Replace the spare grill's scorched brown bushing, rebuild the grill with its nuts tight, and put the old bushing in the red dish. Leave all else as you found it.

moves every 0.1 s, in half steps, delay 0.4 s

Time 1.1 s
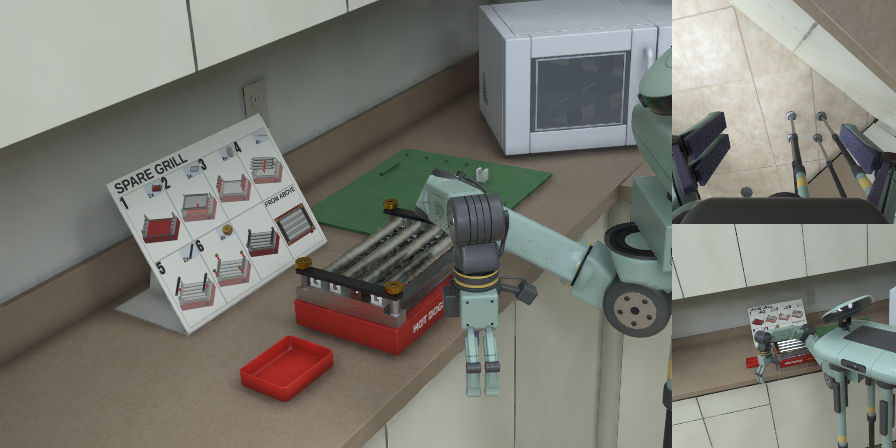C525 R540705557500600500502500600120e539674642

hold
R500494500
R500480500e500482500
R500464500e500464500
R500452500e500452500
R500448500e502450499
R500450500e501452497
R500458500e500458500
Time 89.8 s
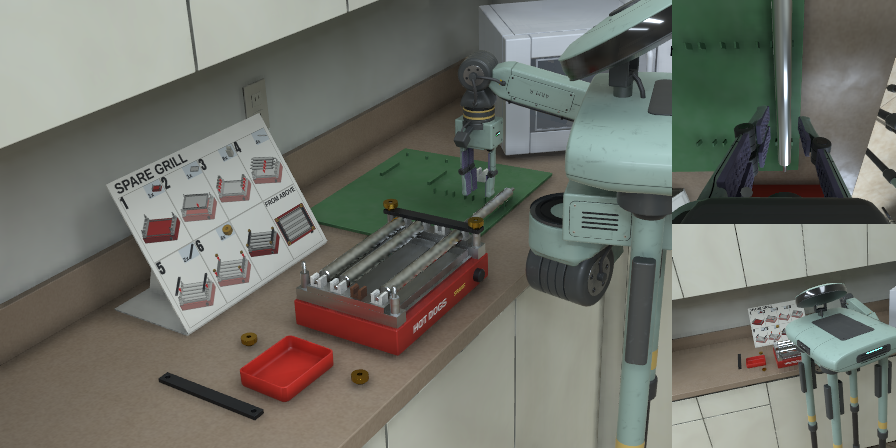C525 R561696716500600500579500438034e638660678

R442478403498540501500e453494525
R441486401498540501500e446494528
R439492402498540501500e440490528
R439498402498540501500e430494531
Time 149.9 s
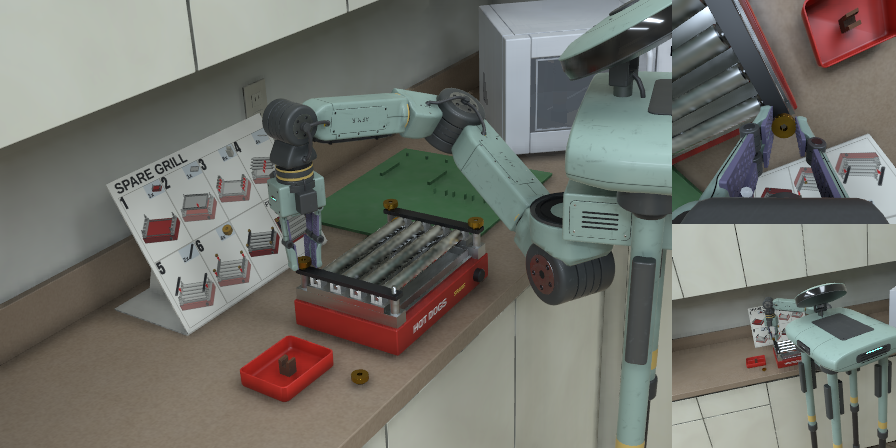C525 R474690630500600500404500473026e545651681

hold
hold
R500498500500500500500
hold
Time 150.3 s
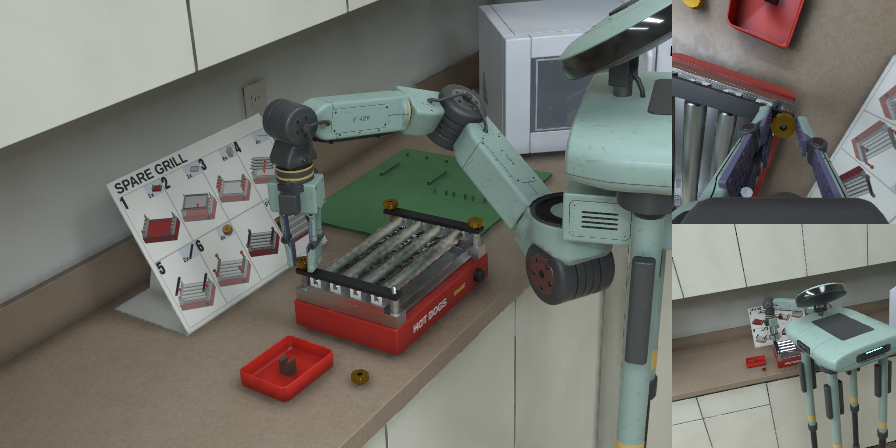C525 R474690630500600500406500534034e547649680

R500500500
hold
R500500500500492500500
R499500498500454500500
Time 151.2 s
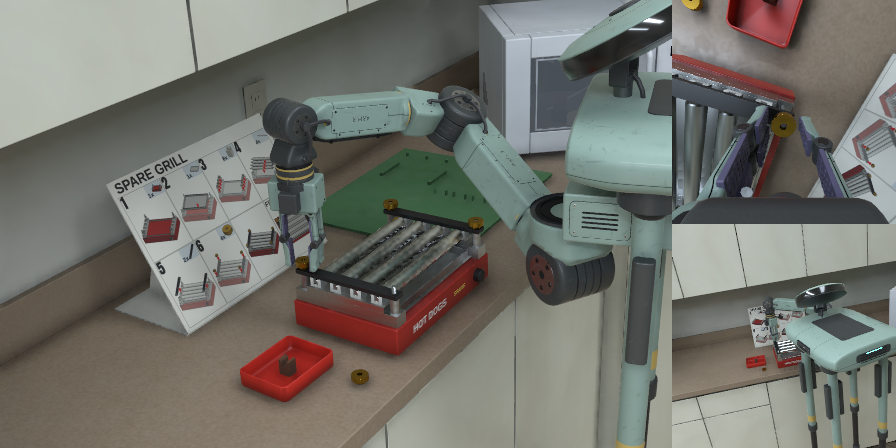C525 R474690630500600500401500515036e545653681

R502502499500384500500e494508500
R502500499500380500500e502498499
R500500500500382500500e498504501
R500500500501382502500e500498500
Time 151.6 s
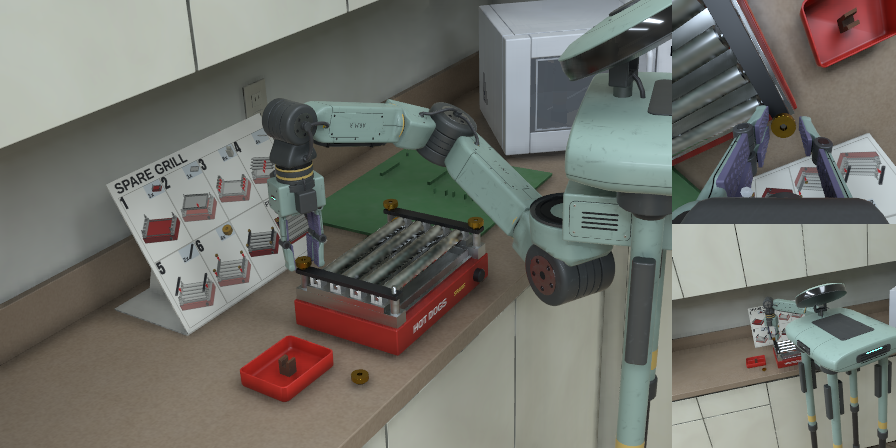C525 R474690630500600499422500437036e541660683

R500500500501382502500e504494501
R500500500500384500500e502498499
R500500500500384500500e500500500
R500500500500382500500e498504501
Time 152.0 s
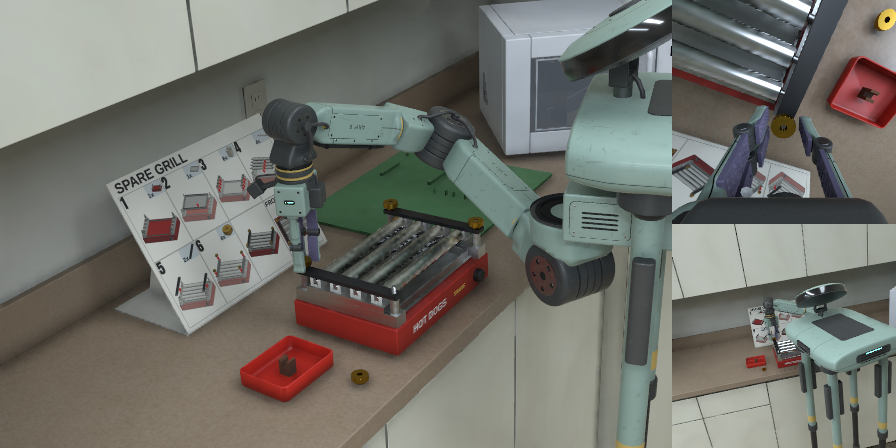C525 R474690630500600500496500400036e540660683

R501500502500382500500e500500500
R501500502500380500500e498504501
R500500500500382500500e504494499
R500500500500380500500e498502501
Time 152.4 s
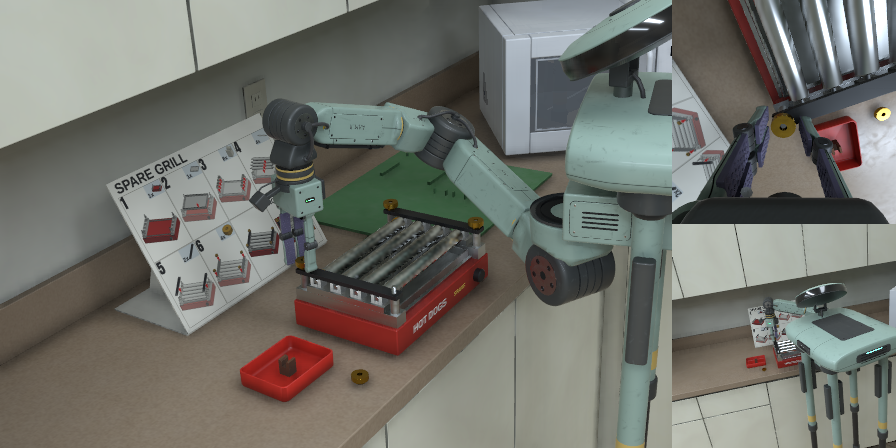C525 R474690630500600500570500429036e541660683

R500500500500384500500e502496499
R500500500500380500500e496506501
R500500500500382500500e502498499
R500500500500382500500e500500500
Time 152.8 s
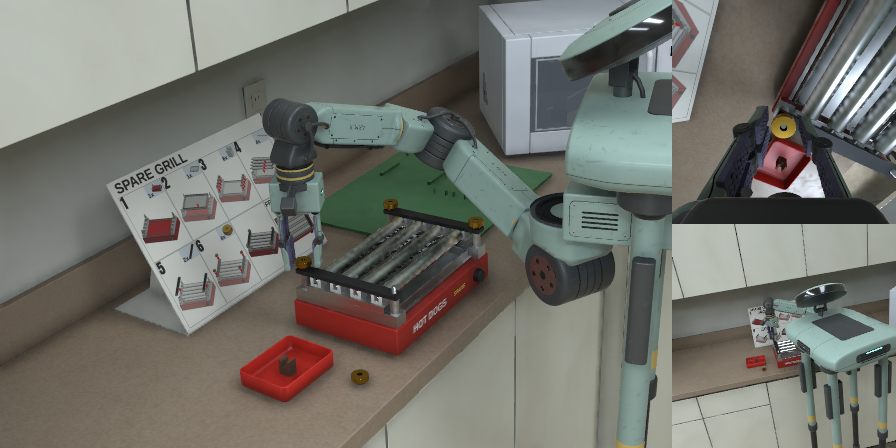C525 R474690630500600500600500505036e541660683

R498500501501382502500e504494499
R500500500500388500464
R500500500500426500500
hold
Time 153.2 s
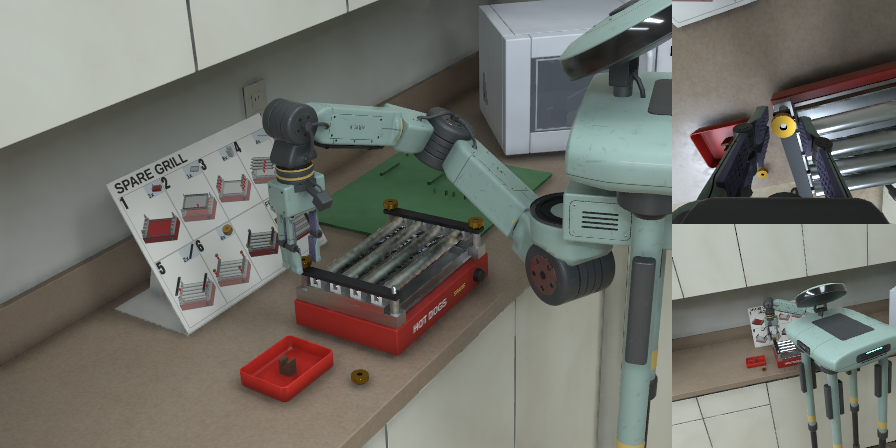C525 R474690630500600500563500578036e541660683

R500500500
R500500500500500500500
hold
hold
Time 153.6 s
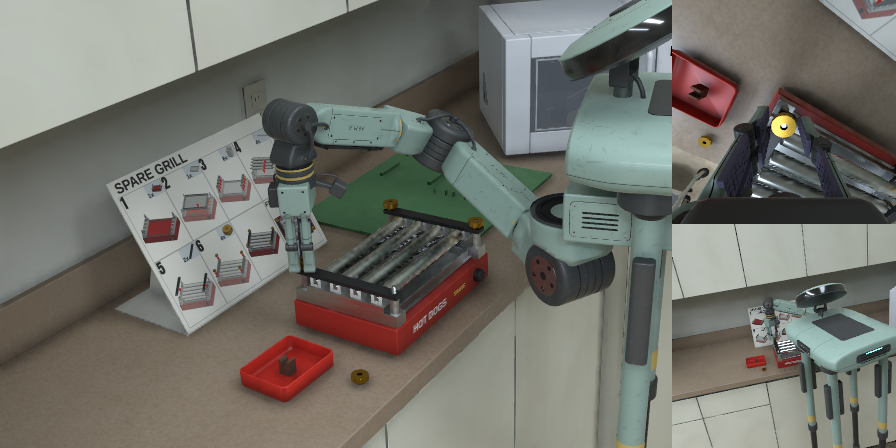C525 R474690630500600500505500600029e540662683

hold
R500500500500508500500
R502500499500546500500
R502500499500588500500e522462495
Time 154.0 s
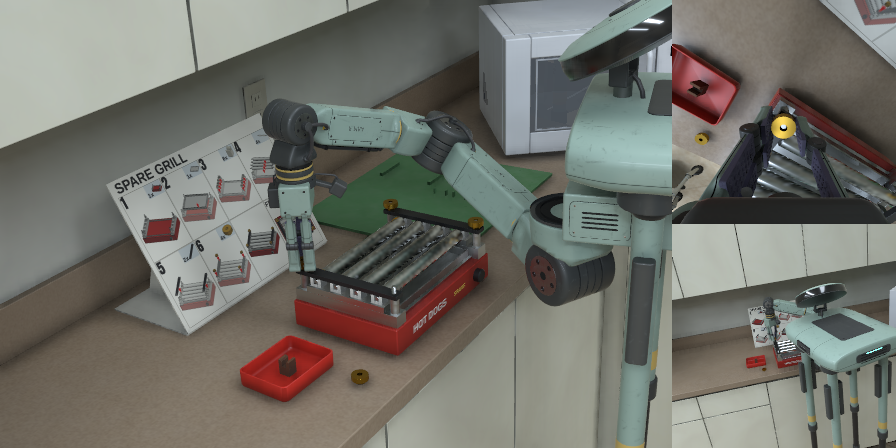C525 R474690630500600500505500600026e540662683

R502500499500612500500
R502500499500618500500
R502500499500618500500e515470493
R501500497500618500500e509480495
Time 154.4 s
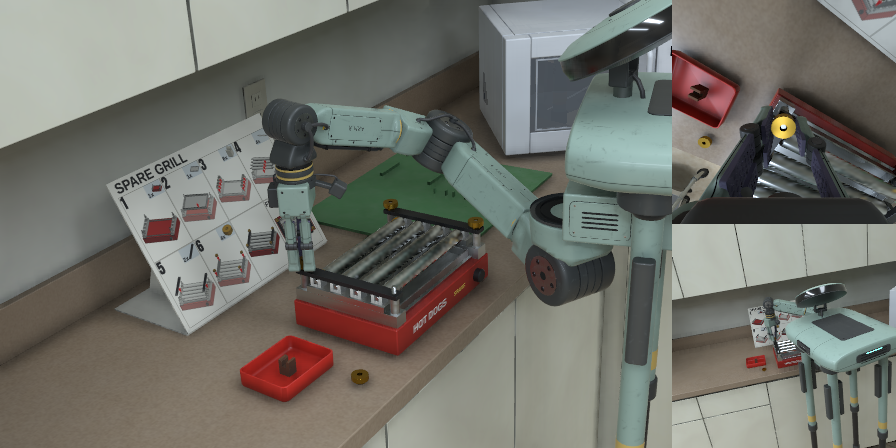C525 R474690630500600500525500597025e542658683

R499500498500618500500e503492497
R499500498500618500500e503492495
R499500498500620500500e497502499
R499500498500620500500e500498500
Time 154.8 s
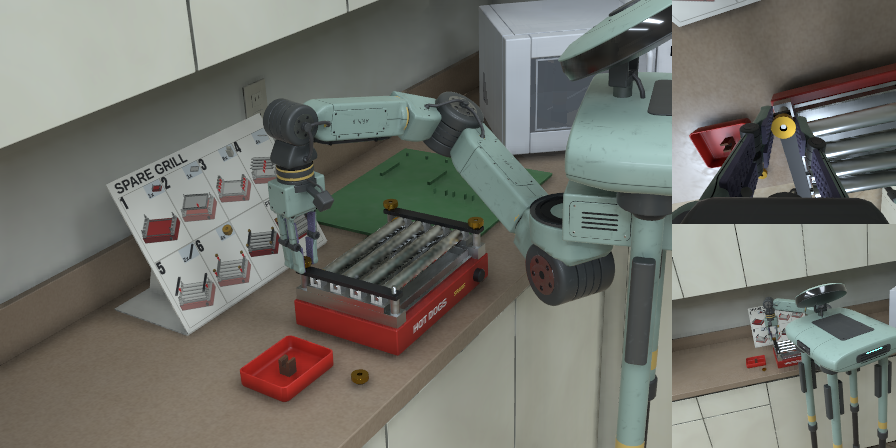C525 R474690630500600500588500547025e545652681

R499500498500618500500e498500501
R499500498500618500500e498502501
R499500498498616501500e499500498
R497500499498616501500e498504501
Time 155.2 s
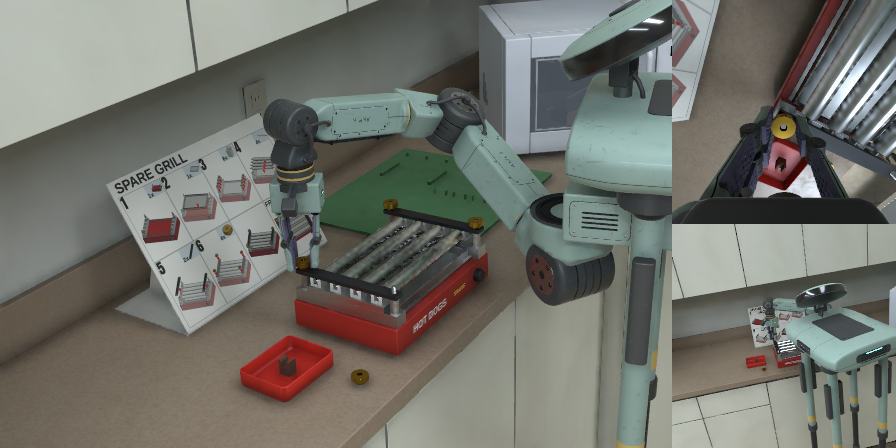C525 R474690630500600500594500466025e546651681

R497500499500620500500e500500500
R498500501500620500500e498502501
R498500501500620500500e498504501
R498500501500618500500e500500500
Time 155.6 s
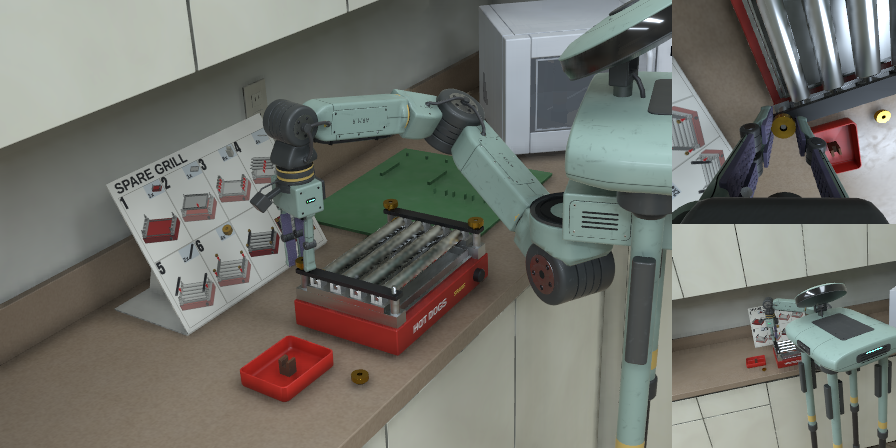C525 R474690630500600500538500408025e545651681

R498500501500620500500e498502501
R498500501500618500500e502498499
R498500501500618500500e501502502
R500500500500618500500e499504503
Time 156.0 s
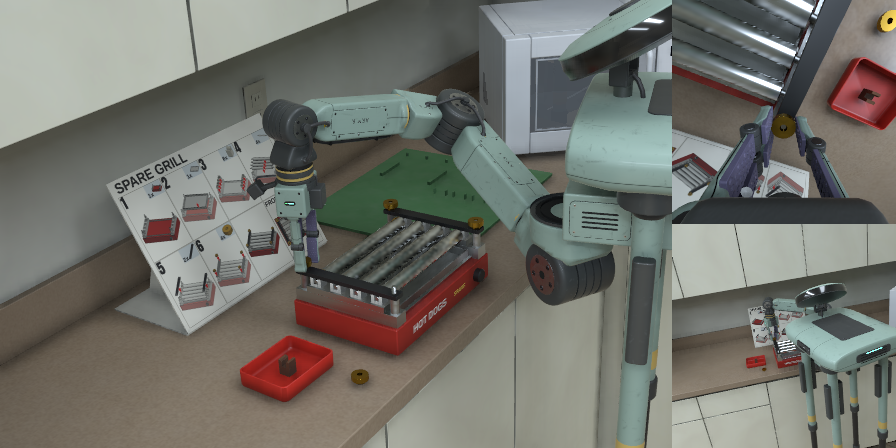C525 R474690630500600500456500410025e545651681

R500500500500620500500e503498501
R500500500500612500514
R500500500500574500510
R500500500500528500500
